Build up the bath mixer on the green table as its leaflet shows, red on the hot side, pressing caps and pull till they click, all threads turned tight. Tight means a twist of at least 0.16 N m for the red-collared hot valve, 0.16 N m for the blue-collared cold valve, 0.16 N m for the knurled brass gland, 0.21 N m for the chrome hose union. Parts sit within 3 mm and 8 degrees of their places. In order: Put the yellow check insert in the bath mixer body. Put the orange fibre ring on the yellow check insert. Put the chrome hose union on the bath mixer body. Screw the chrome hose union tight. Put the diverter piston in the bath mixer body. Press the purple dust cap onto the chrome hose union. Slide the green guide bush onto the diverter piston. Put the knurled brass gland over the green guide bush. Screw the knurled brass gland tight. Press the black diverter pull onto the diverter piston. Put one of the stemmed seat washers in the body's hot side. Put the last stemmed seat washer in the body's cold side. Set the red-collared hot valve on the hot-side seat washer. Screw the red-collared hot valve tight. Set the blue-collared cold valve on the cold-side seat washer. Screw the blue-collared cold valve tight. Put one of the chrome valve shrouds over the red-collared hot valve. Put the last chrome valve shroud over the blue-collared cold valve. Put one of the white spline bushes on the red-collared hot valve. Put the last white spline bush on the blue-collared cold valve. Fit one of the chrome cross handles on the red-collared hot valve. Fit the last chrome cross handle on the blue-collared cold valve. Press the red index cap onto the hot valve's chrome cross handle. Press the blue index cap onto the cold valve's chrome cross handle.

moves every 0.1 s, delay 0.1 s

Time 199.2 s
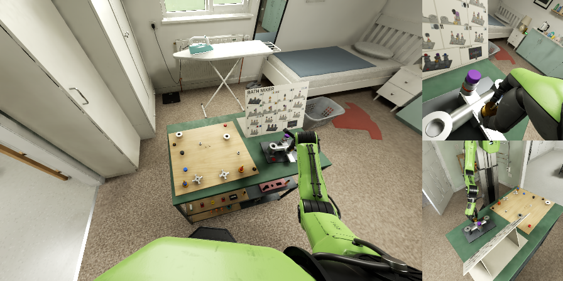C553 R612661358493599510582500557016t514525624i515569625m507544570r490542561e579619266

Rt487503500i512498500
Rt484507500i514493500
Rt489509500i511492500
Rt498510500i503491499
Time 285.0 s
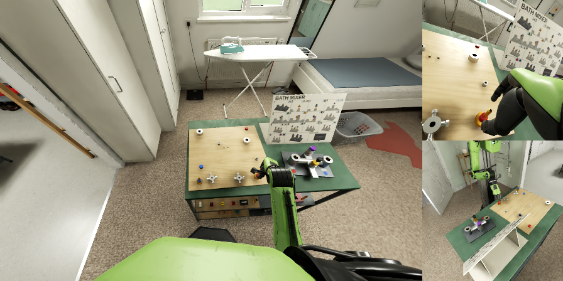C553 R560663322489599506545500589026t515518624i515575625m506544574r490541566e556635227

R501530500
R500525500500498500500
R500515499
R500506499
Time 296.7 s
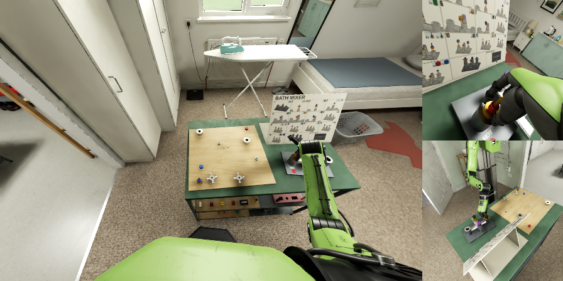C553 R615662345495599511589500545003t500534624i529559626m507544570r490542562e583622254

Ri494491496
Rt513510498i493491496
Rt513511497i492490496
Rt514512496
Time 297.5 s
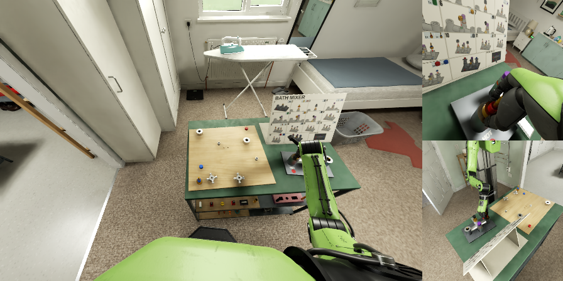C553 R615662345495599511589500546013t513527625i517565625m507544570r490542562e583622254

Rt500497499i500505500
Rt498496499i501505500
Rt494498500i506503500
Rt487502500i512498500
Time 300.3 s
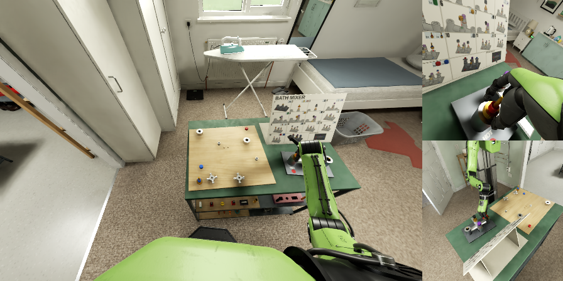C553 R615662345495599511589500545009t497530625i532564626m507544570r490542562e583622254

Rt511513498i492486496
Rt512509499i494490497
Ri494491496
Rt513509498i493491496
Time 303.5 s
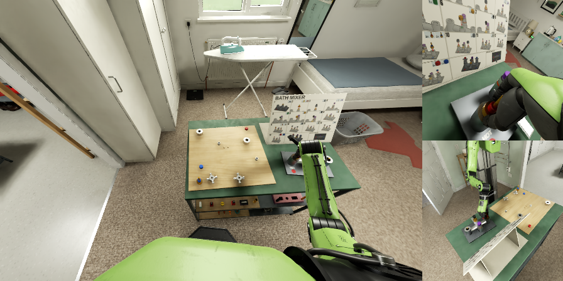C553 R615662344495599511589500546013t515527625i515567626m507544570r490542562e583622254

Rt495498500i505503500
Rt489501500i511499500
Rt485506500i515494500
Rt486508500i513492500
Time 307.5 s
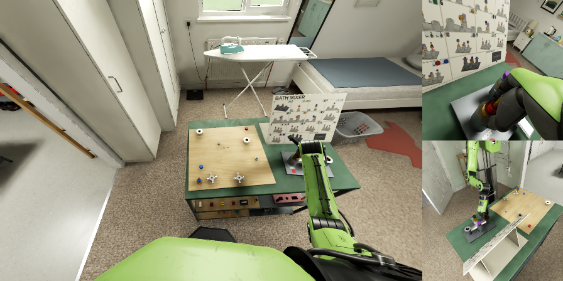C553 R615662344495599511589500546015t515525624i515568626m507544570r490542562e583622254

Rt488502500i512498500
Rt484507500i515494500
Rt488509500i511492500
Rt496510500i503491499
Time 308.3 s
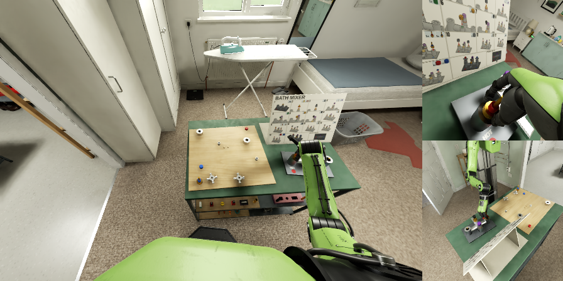C553 R615662344494599511589500546003t499534624i530560625m507544570r490542562e583622254

Rt513509499i494491497
Rt512509498i493491496
Rt513510497i492490496
Rt513511497i492490496
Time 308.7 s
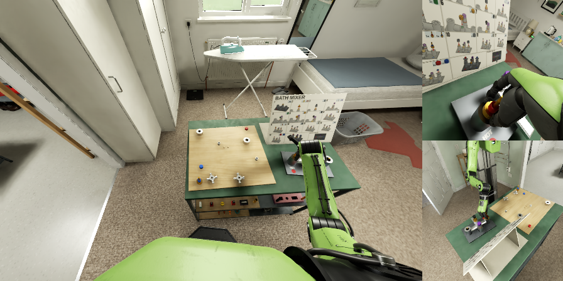C553 R615662345494599511589500546007t503531625i527562626m507544570r490542562e583622255

Rt513513496i493489496
Rt512514496i495488496
R499500500i497487496
R499500500t503500499i498501500
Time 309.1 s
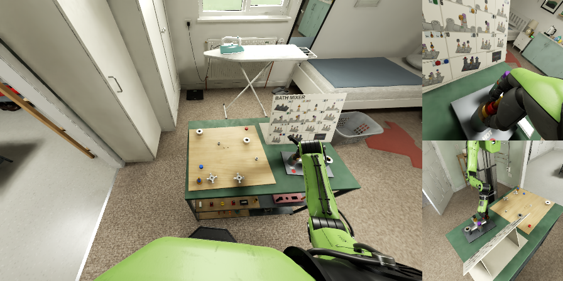C553 R615662344495599511589500546012t512527625i517565626m507544570r490542562e583622254

Rt501497499i499504500
Rt500496499i500505500
Rt496498500i503503500
Rt490501500i510500500
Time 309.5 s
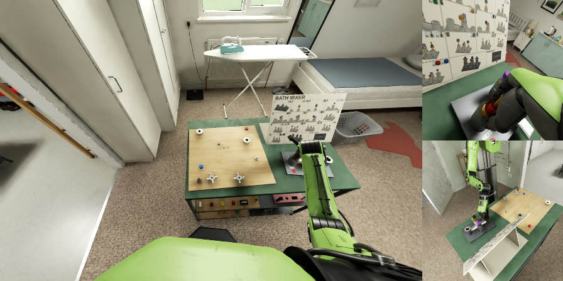C553 R615662344495599511589500546017t515524624i515569626m507544570r490542562e583622254

Rt485505500i515495500
Rt485508500i514493500
Rt493509500i507492500
Rt502511499i498490498
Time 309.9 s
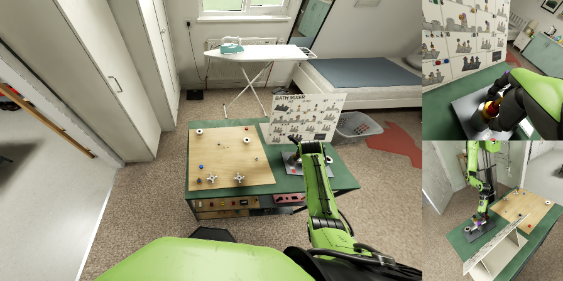C553 R615662345494599511589500546013t500527625i530566626m507544570r490542562e583622254

Rt510514499i493486497
Rt511513498i493487496
Rt512509499i494490497
Rt513509499
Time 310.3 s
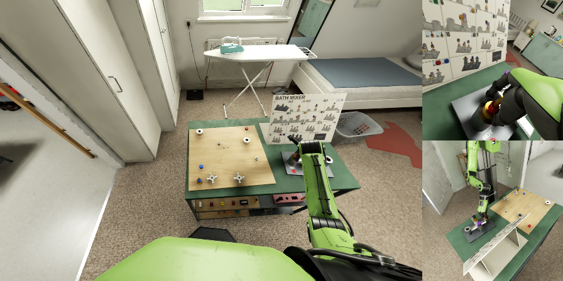C553 R615662345494599511589500546003t499534624i530559626m507544570r490542562e583622255

Rt514509498i493491496
R500500500t514510498i492491496
Rt514511497
Rt513512496i493489495
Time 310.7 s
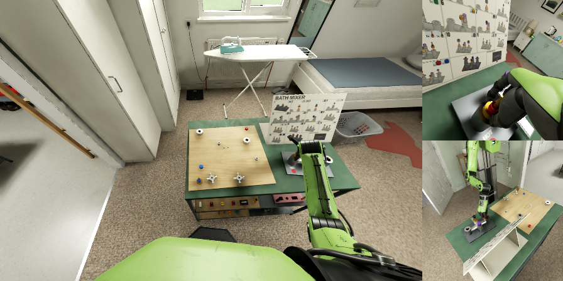C553 R615662345494599511589500546008t504530625i526562626m507544570r490542562e583622255

Rt512514496i494488496
Rt511515496
hold
Rt502499499i499503500
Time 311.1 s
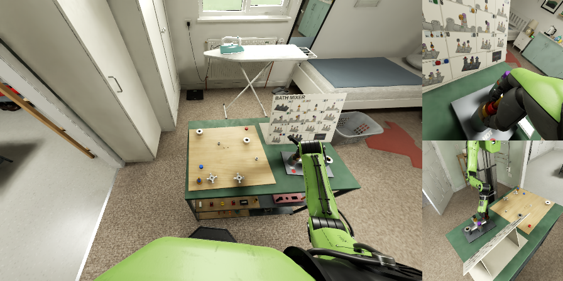C553 R615662345495599511589500546013t513527625i516566626m507544570r490542562e583622254

Rt500496499i499505500
Rt498496499i501505500
Rt493499500i507502500
Rt487503500i513497500
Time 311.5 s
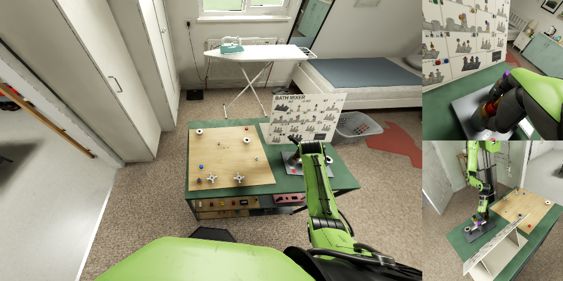C553 R615662344495599511589500546018t514524624i515570626m507544570r490542562e583622254

Rt484507500i515493500
Rt489509500i510492500
Rt498510500i502491499
Rt508513499i495488497
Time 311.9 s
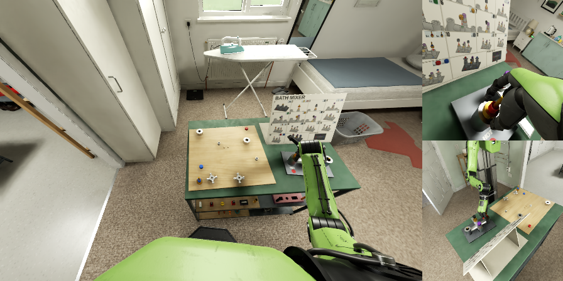C553 R615662345494599511589500546011t498529624i532565626m507544570r490542562e583622254

Rt511514498i492486496
Rt512509499i493490497
Rt512509499
Rt513509499
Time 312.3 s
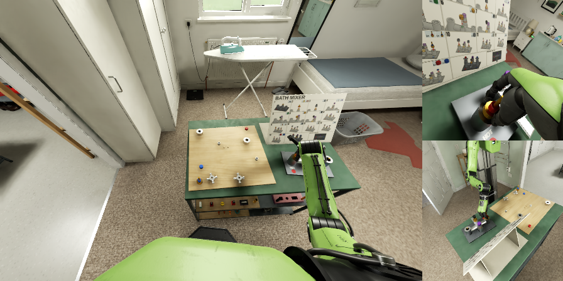C553 R615662345494599511589500546003t499534624i529560626m507544570r490542562e583622255

Rt514509498i494490496
Rt515510498i493490496
Rt516511497i492490496
Rt514512496i493489495
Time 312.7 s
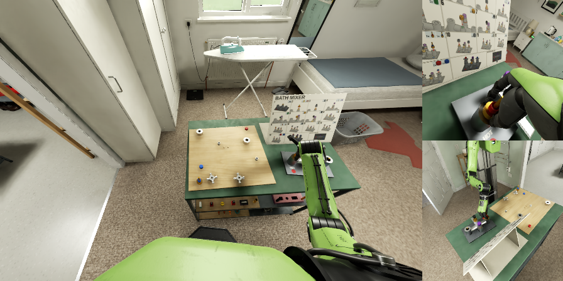C553 R615662345494599511589500546008t503530624i525563626m507544570r490542562e583622255

Rt512514496
Rt509515495i497487496
Rt502500499i497501500
Rt500497499i498505500
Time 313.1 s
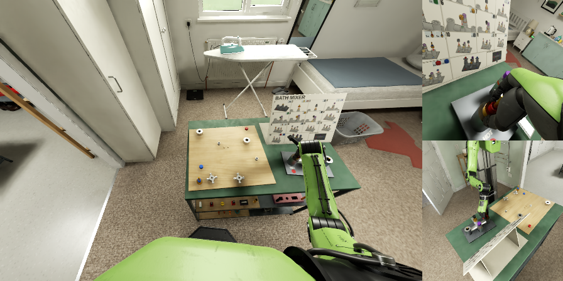C553 R615662345494599511589500546013t515527625i517566625m507544570r490542562e583622254

Rt499496500i500505500
Rt495498500i505503500
Rt488501500i511499500
Rt484506500i515494500
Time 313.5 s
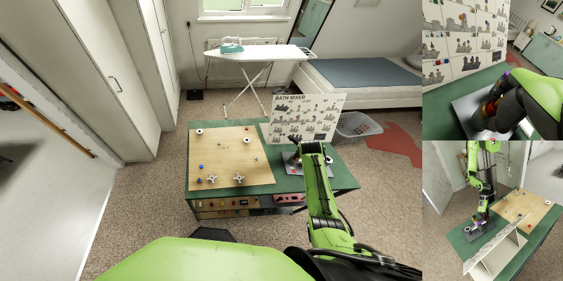C553 R615662345494599511589500546019t513523624i518571626m507544570r490542562e583622255

Rt486508500i513492500
Rt494509500i505491500
Rt504512499i497489498
Rt511514498i493486496
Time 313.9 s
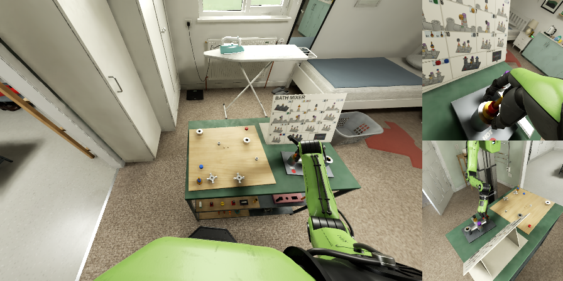C553 R615662345494599511589500546008t497530625i532563626m507544570r490542562e583622254

Rt513509500i494490497
Rt512509499i494490497
Rt513509499i494491497
Rt513509498i493491496
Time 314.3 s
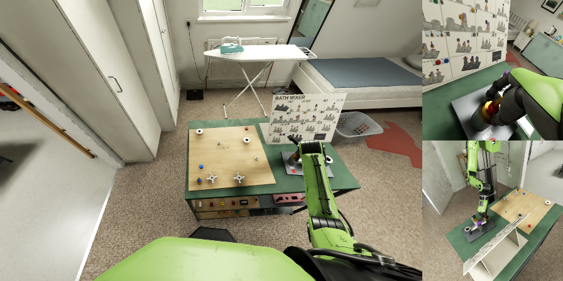C553 R615662345494599510589500546004t500533624i529560626m507544570r490542562e583622255

Rt515510498i493490496
R500500500t516510497i493490496
Rt514512496i493489496
Rt513513496
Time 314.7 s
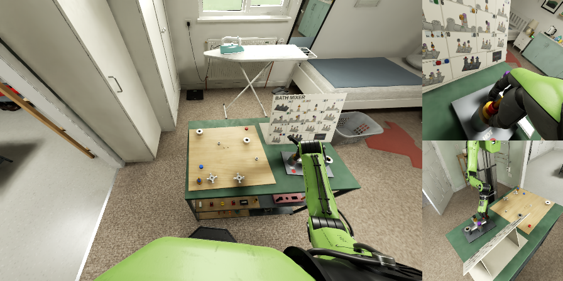C553 R615662345494599511589500546009t505529625i523564626m507544570r490542562e583622255

Rt511515496i496487496
Rt505500500i497501500
Rt503498499i498504500
Rt501496499i499505500
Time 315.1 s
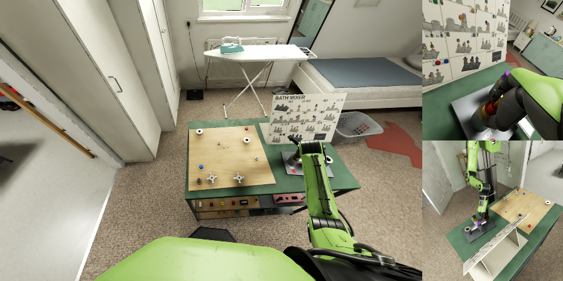C553 R615662345495599511589500546013t514527625i516566626m507544570r490542562e583622254

Rt497497499i502503499
Rt491500500i508501500
Rt486504500i514496500
Rt485508500i515493500
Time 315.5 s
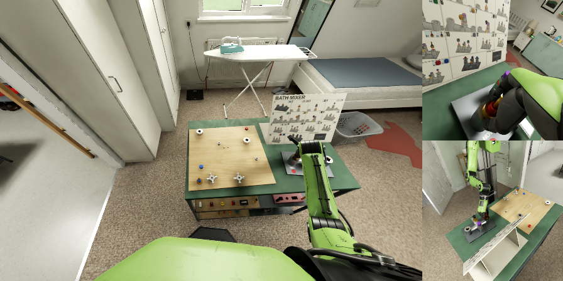C553 R615662345494599511589500546019t511523624i518570625m507544570r490542562e583622254

Rt491509500i509492500
Rt500511500i500490499
Rt509513499i494487497
Rt511514499i492486496
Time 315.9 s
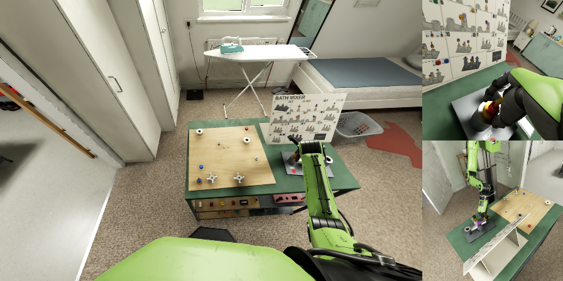C553 R615662345494599511589500546005t498532624i531562626m507544570r490542562e583622255

Rt512509499i494491497
Rt513508499
R500500500t514508498i494491496
Rt514509498i493491496
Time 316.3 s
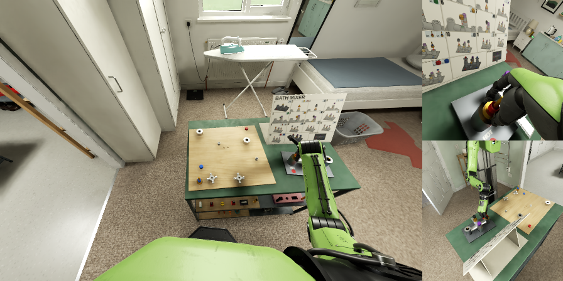C553 R615662345494599511589500546004t500533624i528560626m507544570r490542562e583622255

Rt515510498i493490496
Rt514512497i493490496
Rt513513496
Rt512514496i496488496
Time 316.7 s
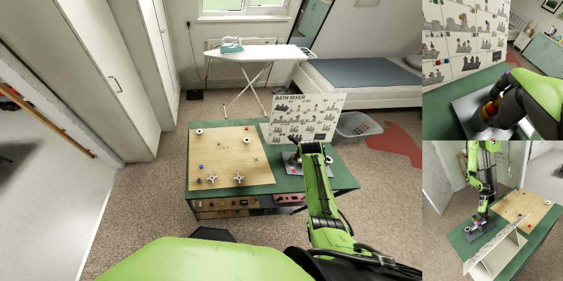C553 R615662345494599511589500546010t507529625i521564626m507544570r490542562e583622255

Ri498487496
Rt503499499i497502500
Rt501496499i498505500
Rt499496499i500505500
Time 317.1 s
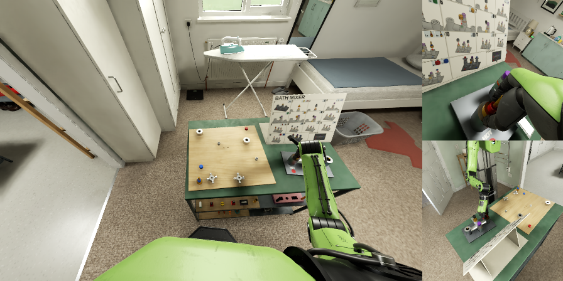C553 R615662345495599511589500546013t514527625i516566626m507544570r490542562e583622254

Rt494498500i505503500
Rt488502500i512498500
Rt484507500i515494500
Rt488509500i512492500
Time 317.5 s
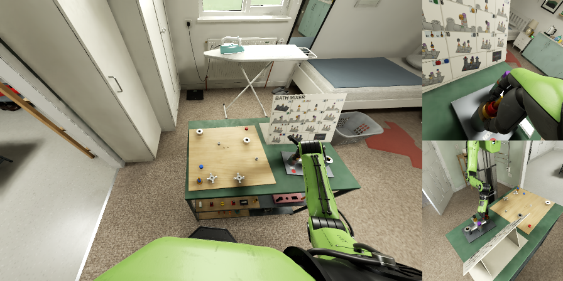C553 R615662345494599511589500546017t506524624i524569626m507544570r490542562e583622255

Rt496510500i504491499
Rt506512500i496488498
Rt511514498i492486496
Rt513509499i494490497
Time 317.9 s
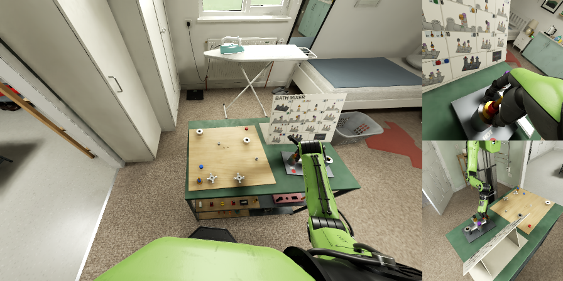C553 R615662345494599511589500546003t498533625i531560625m507544570r490542562e583622255

hold
Rt513509499i494491497
R500500500t514510498i493491496
Rt514510498i492491496
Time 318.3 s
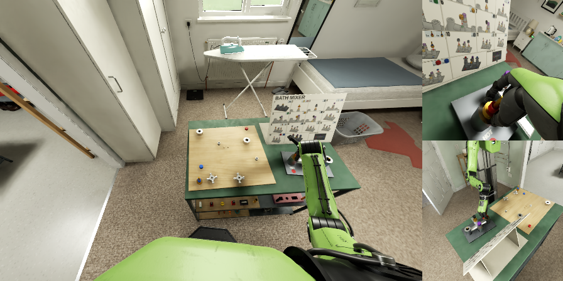C553 R615662345494599511589500546005t500532624i528560626m507544570r490542562e583622255

Rt514511497i493490496
Rt513513496i494489496
Rt512514496i495488496
Rt510515495
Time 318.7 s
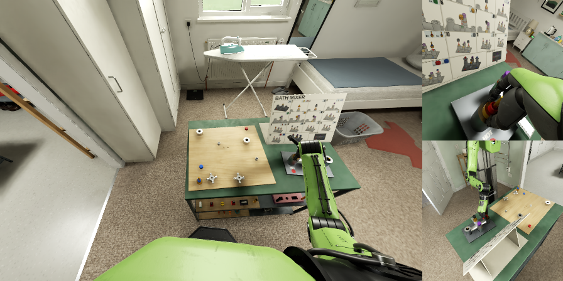C553 R615662345494599511589500546011t509528625i520565626m507544570r490542562e583622254

Rt504500499i497501500
Rt502497499i499504500
Rt500496499i499505500
Rt496498500i503503500
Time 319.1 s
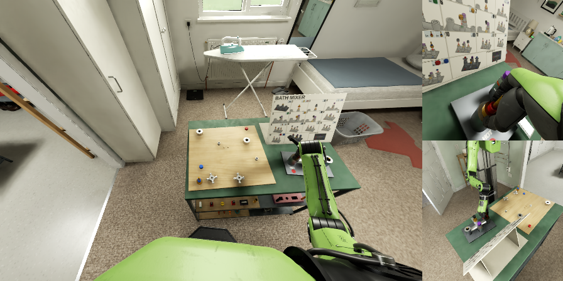C553 R615662344495599511589500546015t515525624i515567626m507544570r490542562e583622254

Rt490501500i510500500
Rt485505500i515495500
Rt485508500i514493500
Rt492509500i507492499
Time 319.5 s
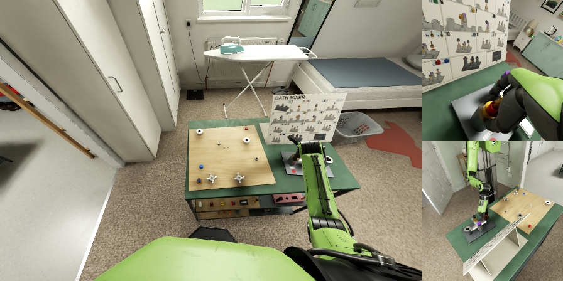C553 R615662345494599511589500546016t506525624i525569626m507544570r490542562e583622254

Rt502511499i498490498
Rt510514499i493487497
Rt512513498i493487496
Rt513509499i495490497
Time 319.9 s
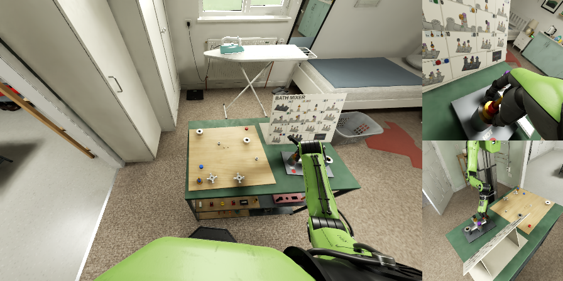C553 R615662345494599511589500546003t499534624i530560625m507544570r490542562e583622255

Ri494491497
Rt514509499i493491497
Rt514510498i492491496
Rt515511497i493490496
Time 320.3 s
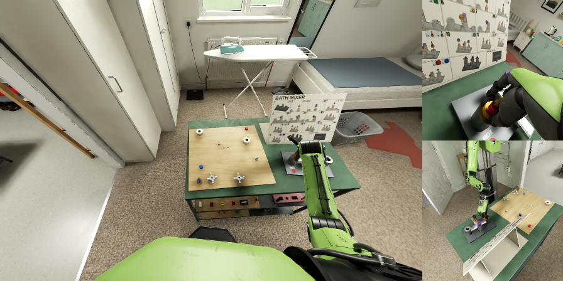C553 R615662345494599511589500546006t501532624i527561626m507544570r490542562e583622255

Rt514512496i493489495
Rt513514496i495488496
Rt511515496i496487496
R499500500
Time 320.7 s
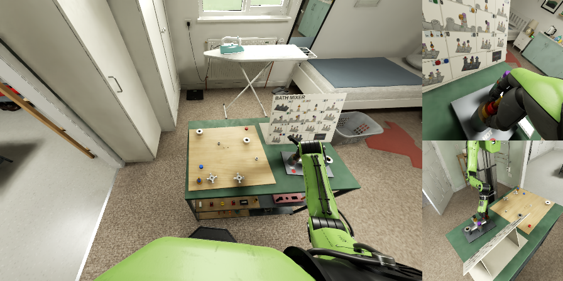C553 R615662344495599511589500546012t512527625i518565625m507544570r490542562e583622254

Rt502499499i498503500
Rt500496499i499505500
Rt498496499i501505500
Rt493499500i507502500
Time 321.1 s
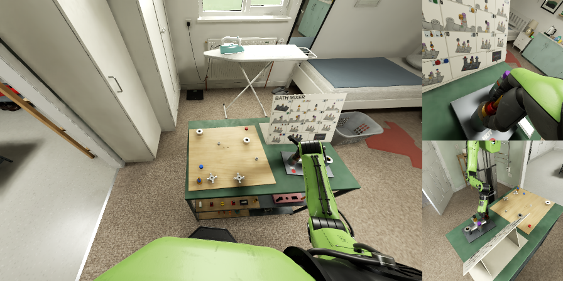C553 R615662344495599511589500546016t514525625i515568626m507544570r490542562e583622254

Rt487503500i513497500
Rt484507500i515493500
Rt489509500i510492500
Rt498510500i502491499
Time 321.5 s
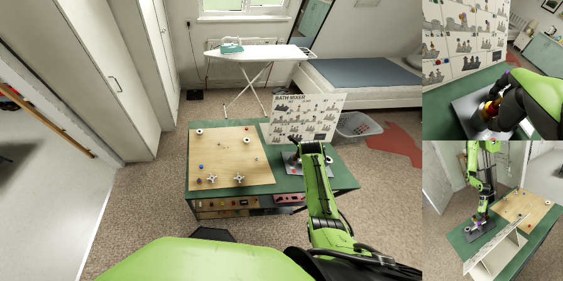C553 R615662345494599511589500546015t502526625i528567626m507544570r490542562e583622254

Rt508513499i495488497
Rt512515498i493486496
Rt513509499i494490497
hold
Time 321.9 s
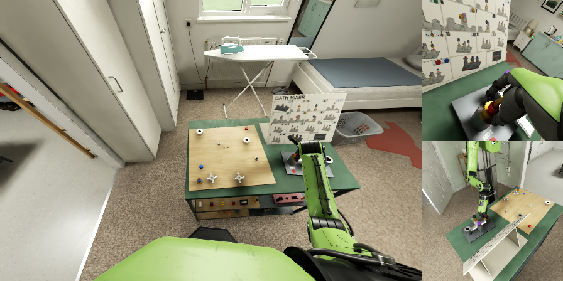C553 R615662345494599511589500546003t499534624i530560625m507544570r490542562e583622255

Rt513509499i493491497
Rt514509498i493491496
Rt515510497i493490496
Rt514512496i493490495
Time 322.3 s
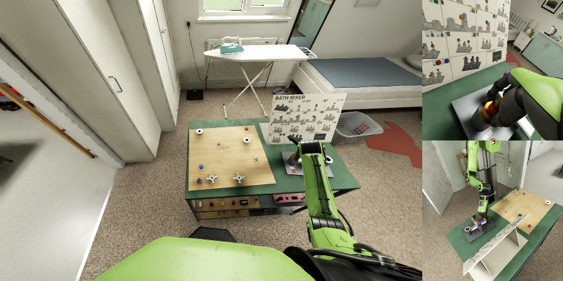C553 R615662345494599511589500546007t502531625i526562626m507544570r490542562e583622255

Rt513513496i493489496
Rt511514496
Rt509516495i497487496
Rt502500499i497502500
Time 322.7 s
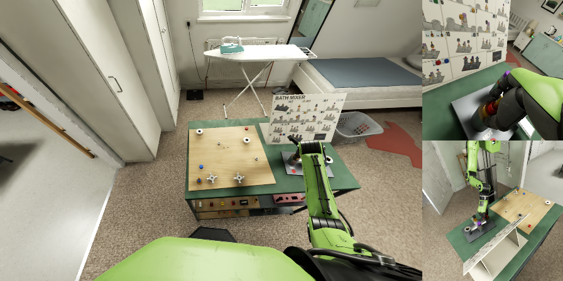C553 R615662345494599511589500546013t513527625i517566625m507544570r490542562e583622254

Rt501497499i499505500
Rt500496499i500505500
Rt495498500i504503500
Rt489501500i511499500
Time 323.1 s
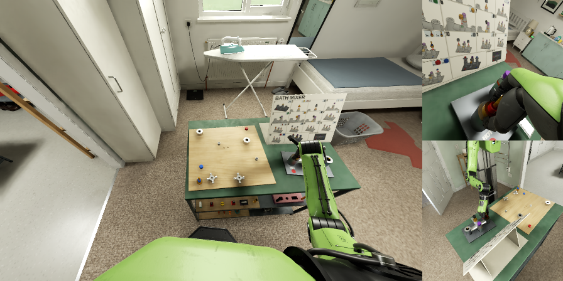C553 R615662344495599511589500546017t515524624i515570625m507544570r490542562e583622254

Rt484506500i515494500
Rt486508500i513492500
Rt494510500i505491499
Rt504512499i497489498
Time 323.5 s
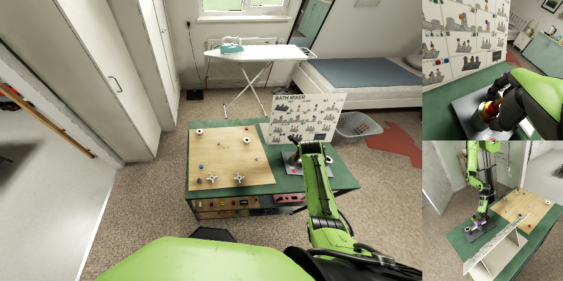C553 R615662345494599511589500546012t499527624i530566626m507544570r490542562e583622254

Rt511515499i493486497
Rt513509500i493489498
Ri494490497
Rt513509499i494491496
